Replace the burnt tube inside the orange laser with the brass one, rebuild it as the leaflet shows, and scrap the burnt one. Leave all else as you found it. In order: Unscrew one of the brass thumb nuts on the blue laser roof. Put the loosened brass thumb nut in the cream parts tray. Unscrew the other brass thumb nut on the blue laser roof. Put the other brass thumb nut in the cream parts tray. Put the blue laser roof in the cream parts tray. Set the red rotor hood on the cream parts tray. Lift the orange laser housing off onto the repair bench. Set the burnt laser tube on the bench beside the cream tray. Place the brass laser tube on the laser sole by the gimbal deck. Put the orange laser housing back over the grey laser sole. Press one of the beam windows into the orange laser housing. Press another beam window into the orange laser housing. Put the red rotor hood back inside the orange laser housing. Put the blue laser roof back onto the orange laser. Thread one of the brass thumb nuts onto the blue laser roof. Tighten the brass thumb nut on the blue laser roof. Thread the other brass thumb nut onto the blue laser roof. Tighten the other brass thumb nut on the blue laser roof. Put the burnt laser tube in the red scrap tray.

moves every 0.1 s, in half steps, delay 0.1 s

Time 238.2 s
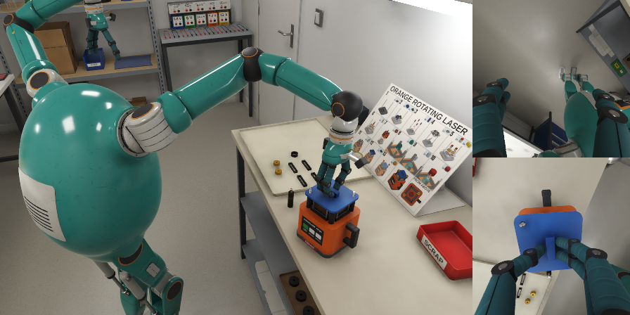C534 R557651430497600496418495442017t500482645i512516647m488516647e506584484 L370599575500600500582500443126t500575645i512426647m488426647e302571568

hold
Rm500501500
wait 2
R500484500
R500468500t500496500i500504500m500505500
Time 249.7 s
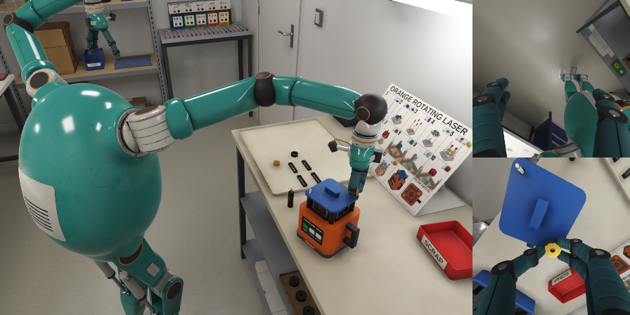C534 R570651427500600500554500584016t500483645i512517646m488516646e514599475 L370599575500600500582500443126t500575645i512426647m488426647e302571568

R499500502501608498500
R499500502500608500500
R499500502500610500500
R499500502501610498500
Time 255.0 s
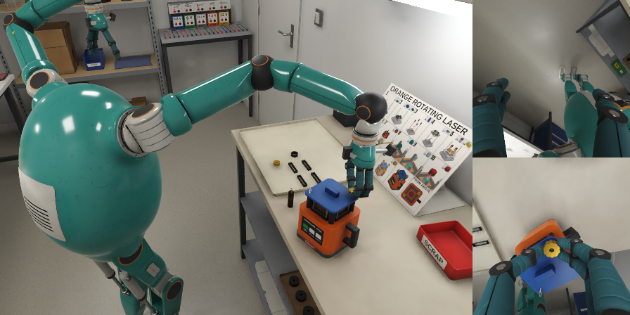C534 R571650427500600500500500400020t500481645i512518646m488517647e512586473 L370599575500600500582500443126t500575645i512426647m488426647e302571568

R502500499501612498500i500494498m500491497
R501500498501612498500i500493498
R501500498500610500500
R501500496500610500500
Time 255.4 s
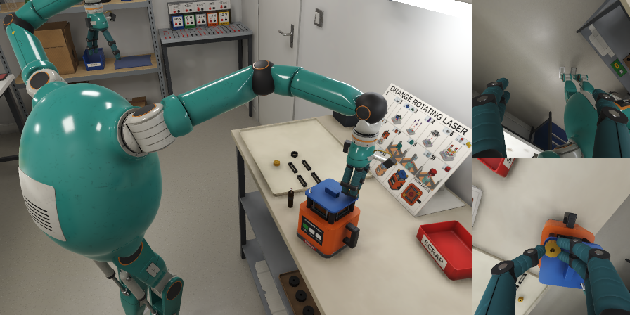C534 R571650427501600500427501432016t500483645i512516646m488516646e513590474 L370599575500600500582500443126t500575645i512426647m488426647e302571568

R501500496500612500500i500494498
R501500496500612500500
R501500498500610500500
R499500498501610498500
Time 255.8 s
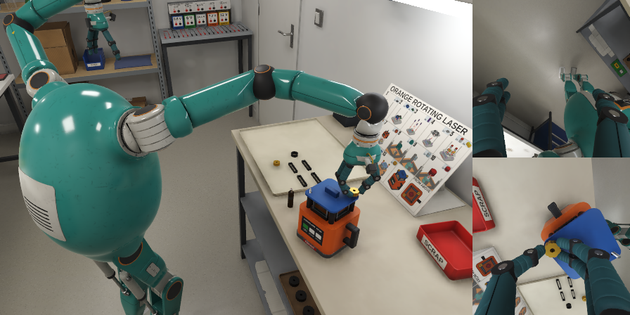C534 R571650427500600500400500507016t500483645i512516646m488516646e514593474 L370599575500600500582500443126t500575645i512426647m488426647e302571568

R499500498501612498500
R499500498500612500500
R499500498500612500500
R499500498500610500500
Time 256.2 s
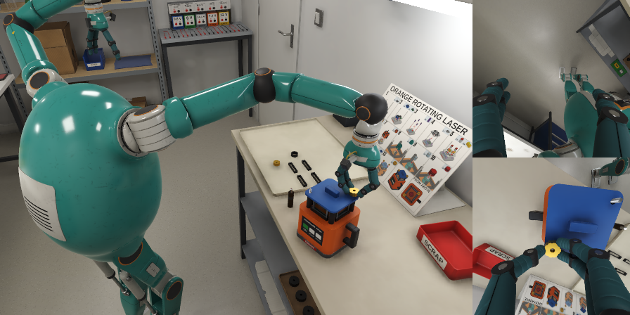C534 R571650427500600500437500578016t500483645i512516646m488516646e514596474 L370599575500600500582500443126t500575645i512426647m488426647e302571568

R499500498500610500500
R498500499500612500500
R498500499500612500500
R498500499500610500500
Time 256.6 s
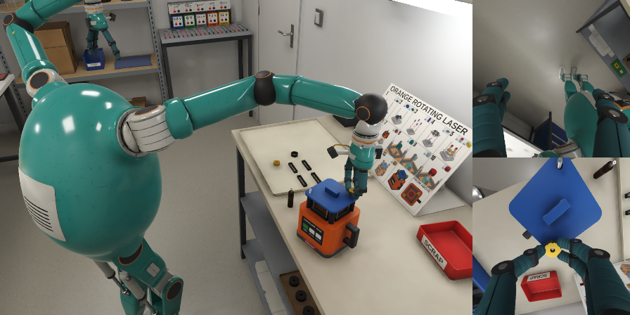C534 R571650427500600500514500599016t500483645i512516646m488516646e514598475 L370599575500600500582500443126t500575645i512426647m488426647e302571568

R500500500500610500500
R500500500500612500500
R500500500500612500500
R500500500499610498500
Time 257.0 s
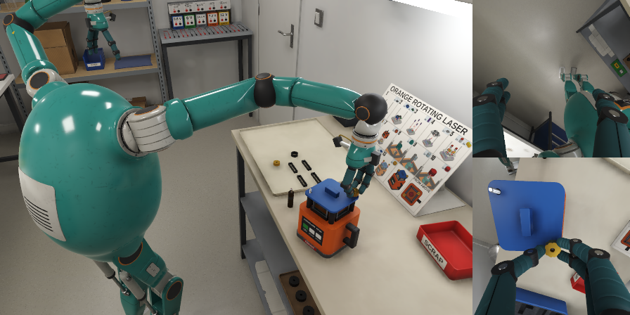C534 R570651427500600500582500557016t500483645i512516646m488516646e515599475 L370599575500600500582500443126t500575645i512426647m488426647e302571568

R500500500499610498500
R500500500500612500500
R500500500500604500500t500507498i500495499m500493498
R500498500500566500500t500502499i500498499m500498499
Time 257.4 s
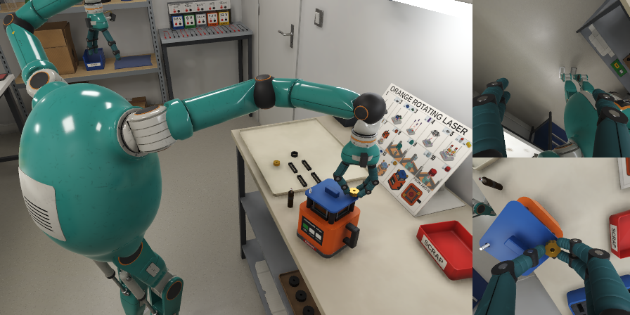C534 R570651427500600500598500479016t500483645i512516646m488516646e514601475 L370599575500600500582500443126t500575645i512426647m488426647e302571568

Rt500499500i500501500m500501500
R501500498500504500500t500498500i500502500m500502500
Rt500497500i500504500m500503500
R500500500m500503500
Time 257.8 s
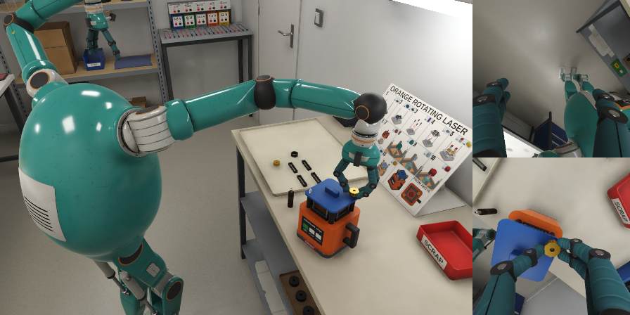C534 R570650427500600500588500452019t500481645i512517646m488517647e515601475 L370599575500600500582500443126t500575645i512426647m488426647e302571568

Rm500503500
Rt500498500m500503500
Ri500501500
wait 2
Ri500501500
hold
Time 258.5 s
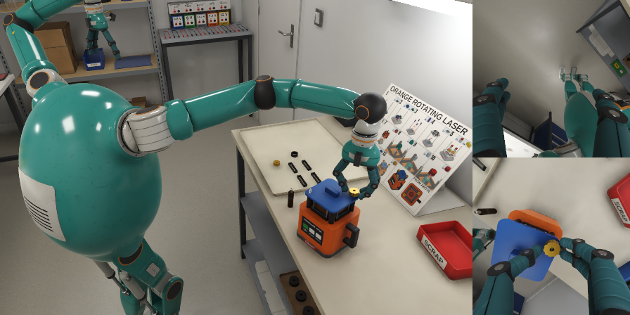C534 R570650427500600500588500452027t500477645i512521646m488522647e515601475 L370599575500600500582500443126t500575645i512426647m488426647e302571568

R500500500500492500500
R500500500500454500500
R499500498500414500500
R499500498500394500500
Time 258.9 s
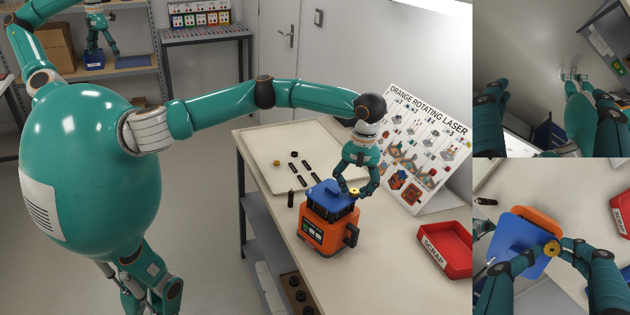C534 R570650427500600500596500473027t500477645i512522646m488522647e515601475 L370599575500600500582500443126t500575645i512426647m488426647e302571568

R501500498500390500500
R501500498499390502500
R502500499499390502500
R502500499500388500500
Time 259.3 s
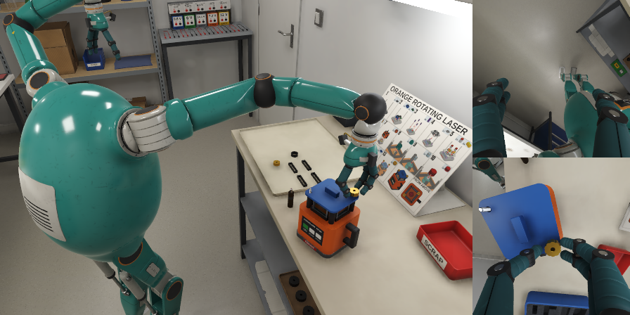C534 R570650427500600500586500551027t500477645i512522646m488522647e514600475 L370599575500600500582500443126t500575645i512426647m488426647e302571568

R501500498500388500500
R500500500499390502500
R502500501499390502500
R502500501500388500500
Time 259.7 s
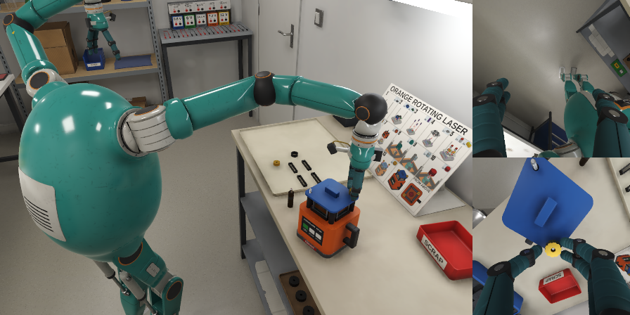C534 R571650427500600500521500598027t500477645i512522646m488522647e514598475 L370599575500600500582500443126t500575645i512426647m488426647e302571568

R502500501500388500500
R502500501499390502500
R502500501499390502500
R502500501500390500500
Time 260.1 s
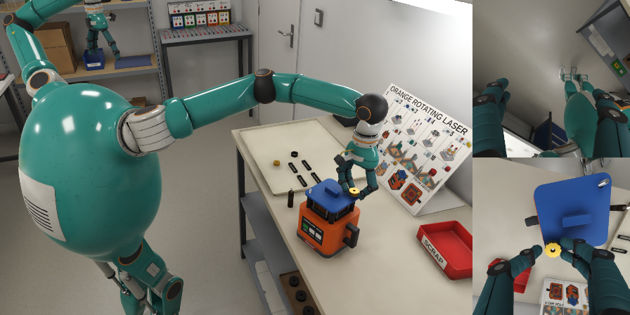C534 R571650427500600500443500582027t500477645i512522646m488522647e514596474 L370599575500600500582500443126t500575645i512426647m488426647e302571568

R500500500500388500500
R499500502500388500500
R501500502500390500500
R499500502500390500500
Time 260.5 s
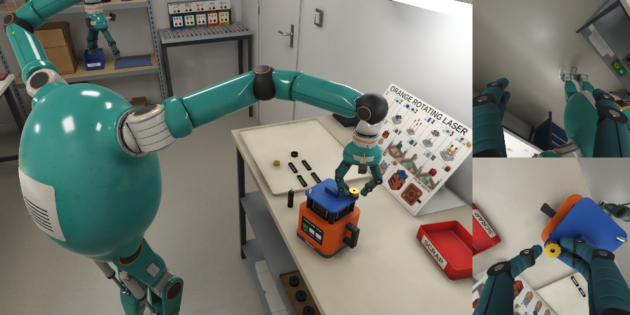C534 R571650427500600500401500514027t500477645i512522646m488522647e514594474 L370599575500600500582500443126t500575645i512426647m488426647e302571568

R499500502500388500500
R499500502500390500500
R499500502499390502500e498492499
R499500502500388500500
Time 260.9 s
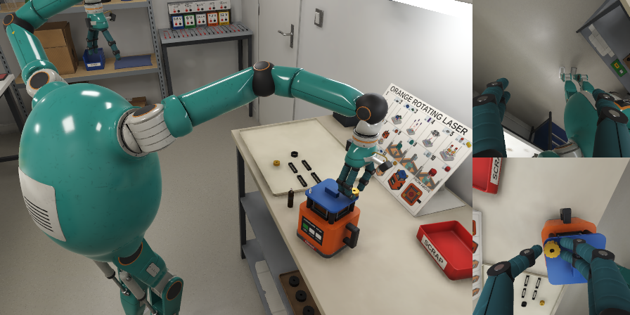C534 R571650427500600501422501437027t500477645i512522646m488522647e513590474 L370599575500600500582500443126t500575645i512426647m488426647e302571568

R500500500500388500500
R498498499500390500500
R498500501498390499500t500504500i500497500m500496500
R498500499500390500500t500505500i500496500m500495500
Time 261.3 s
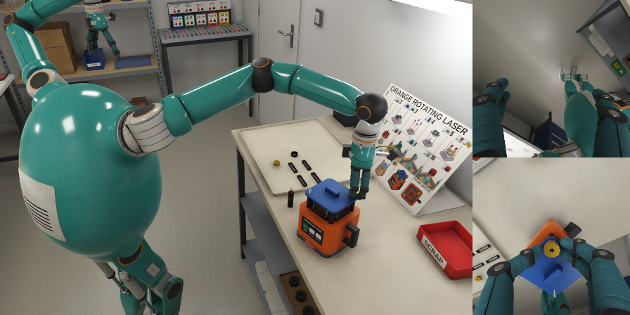C534 R571650427500600500493500400027t500477645i512522646m488522647e513588473 L370599575500600500582500443126t500575645i512426647m488426647e302571568

R498500499499396502500t500505500
R499500498500434500500t500504500i500496500m500496500
R500500500500484500500t500501500i500501501m500499500
R500500500500542500500t500505498i500498499m500497499
